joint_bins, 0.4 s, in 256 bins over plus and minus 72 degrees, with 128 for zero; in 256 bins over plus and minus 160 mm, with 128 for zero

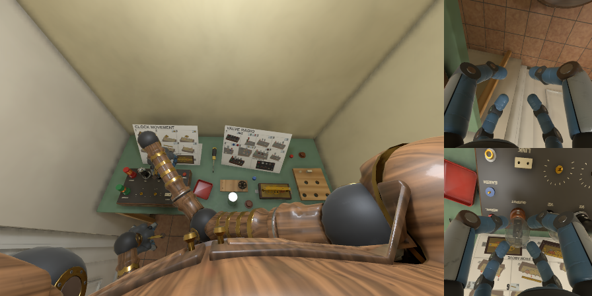R joints -78 36 50 83 -28 -107 -11, 524 230 189, -2 0 -100, 80 60 -1, 53, tips 0 -37 178, 36 0 178, 0 36 178, -36 -1 178. L joints 4 -47 14 129 4 -72 28, 214 392 34, 15 16 -98, -72 -66 -22, 59, tips 0 40 179, 39 0 179, 0 -39 179, -39 0 179. Torso joints 560. Base. Camera 101 -9 991, 53 -10 -84, -19 -98 0

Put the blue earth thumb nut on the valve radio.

128 130 126 132 127 122 127 74 128 128 128 128 128 128 128 129 128 127 129 128 128 128 128 128 128 128 128 78 128 128 128 128 128 128 128 128 128 128 128 128 128 128 128 128
